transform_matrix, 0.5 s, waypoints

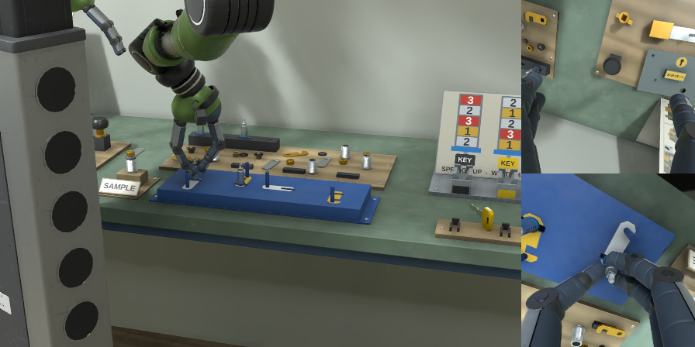R 224 -39 48, -4 2 -100, -84 55 4, 1, tips 0 -11 144, 12 7 146, -12 7 146. L 243 297 216, 8 -12 -99, -57 81 -15, 126, tips 0 75 145, 12 -74 147, -12 -74 147. Base. Camera -737 -1037 552, 70 62 -35, 65 -76 -1
right matrix: -0.547 -0.837 -0.037 0.224 -0.837 0.546 0.024 -0.039 0.000 0.044 -0.999 0.048; gripper: 0.001; thumb: 0.000 -0.011 0.144; index: 0.012 0.007 0.146; middle: -0.012 0.007 0.146
left matrix: -0.821 -0.566 0.083 0.243 -0.572 0.812 -0.120 0.297 0.001 -0.146 -0.989 0.216; gripper: 0.126; thumb: 0.000 0.075 0.145; index: 0.012 -0.074 0.147; middle: -0.012 -0.074 0.147
base: 0.000 0.000 0.000

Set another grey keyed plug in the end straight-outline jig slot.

right matrix: -0.543 -0.839 -0.036 0.224 -0.840 0.543 0.023 -0.039 0.000 0.042 -0.999 0.048; gripper: 0.013; thumb: 0.000 -0.016 0.145; index: 0.012 0.015 0.146; middle: -0.012 0.015 0.146
left matrix: -0.821 -0.566 0.082 0.244 -0.572 0.812 -0.120 0.297 0.001 -0.145 -0.989 0.215
